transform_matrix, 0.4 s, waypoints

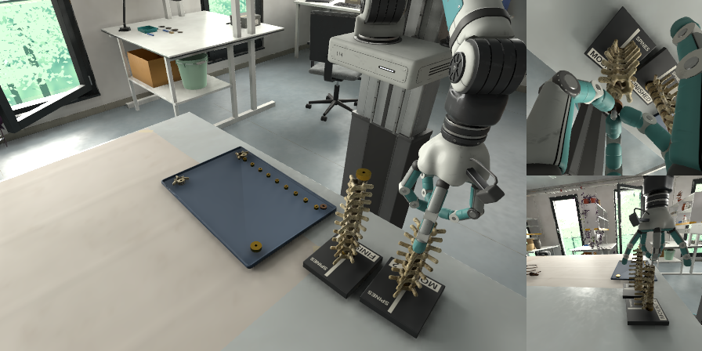R 487 519 224, 0 0 -100, 5 -100 0, 13, tips 0 -14 132, 89 -29 145, 8 12 132, -9 11 133, -89 -29 145. Base. Camera 974 721 626, -45 -68 -59, -83 56 -2
matrix: 0.999 0.046 0.000 0.487 0.046 -0.999 0.000 0.519 0.000 0.000 -1.000 0.224; gripper: 0.013; thumb: 0.000 -0.014 0.132; index: 0.089 -0.029 0.145; middle: 0.008 0.012 0.132; ring: -0.009 0.011 0.133; little: -0.089 -0.029 0.145
base: 0.000 0.000 0.000

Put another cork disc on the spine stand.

matrix: 0.998 0.058 0.001 0.487 0.058 -0.998 0.001 0.519 0.001 -0.001 -1.000 0.205; gripper: 0.012; thumb: 0.000 -0.015 0.132; middle: 0.008 0.013 0.132; ring: -0.009 0.012 0.133
base: 0.000 0.000 0.001
